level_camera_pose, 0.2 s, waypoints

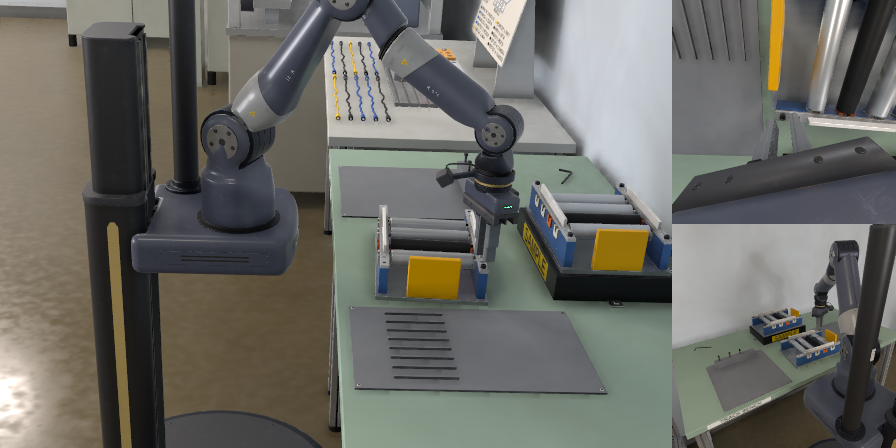R 287 665 1431, 0 100 0, -34 0 94, 19. Base. Camera 756, 2 40 92, 100 -4 0
R572666608500600500466500594019 B500500500

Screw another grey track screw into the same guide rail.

R572660612500600500453500588022
